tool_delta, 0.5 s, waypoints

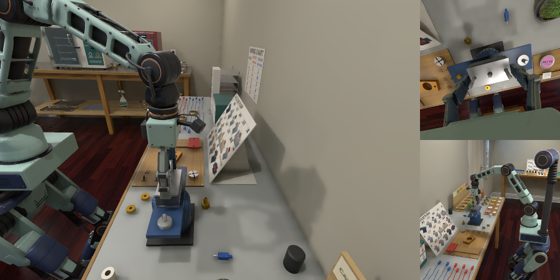R -99 339 411, 0 100 0, 4 0 -100, 105. Base. Camera 514, 2 47 88, 100 -3 0

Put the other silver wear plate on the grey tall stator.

R499499502500500500494 B500500500
